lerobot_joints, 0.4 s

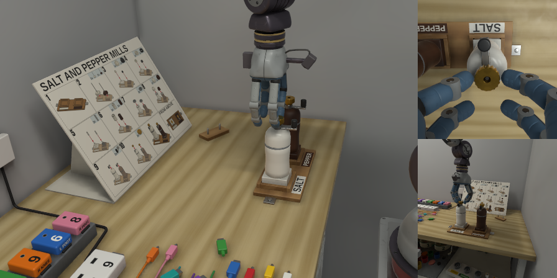R joints 30 5 125 0 50 -121, 630 -196 1018, 0 0 -100, -2 100 0, 28, tips 18 -22 146, 18 23 146, -18 22 147, -18 -23 146. Torso joints 381. Base. Camera 435 616 1376, 34 -83 -44, -93 -36 -6
{"j1.pos": 30.2, "j2.pos": 5.0, "j3.pos": 125.0, "j4.pos": 0.1, "j5.pos": 50.1, "j6.pos": -121.4, "grip.pos": 22, "thumb_x.pos": 18.3, "thumb_y.pos": -21.6, "thumb_z.pos": 146.1, "index_x.pos": 18.4, "index_y.pos": 22.6, "index_z.pos": 146.5, "middle_x.pos": -18.4, "middle_y.pos": 22.2, "middle_z.pos": 146.6, "ring_x.pos": -18.4, "ring_y.pos": -22.7, "ring_z.pos": 146.5, "t1.pos": 381.3, "forward.pos": 0.0, "left.pos": 0.0, "turn_left.pos": 0.0}

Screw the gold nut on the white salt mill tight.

{"j1.pos": 23.4, "j2.pos": 7.8, "j3.pos": 123.2, "j4.pos": -10.6, "j5.pos": 55.6, "j6.pos": -137.9, "grip.pos": 23, "thumb_x.pos": 18.1, "thumb_y.pos": -22.0, "thumb_z.pos": 146.1, "index_x.pos": 18.4, "index_y.pos": 22.7, "index_z.pos": 146.4, "middle_x.pos": -18.4, "middle_y.pos": 21.7, "middle_z.pos": 146.6, "ring_x.pos": -18.4, "ring_y.pos": -22.1, "ring_z.pos": 146.5, "t1.pos": 381.3, "forward.pos": 0.0, "left.pos": 0.0, "turn_left.pos": 0.0}
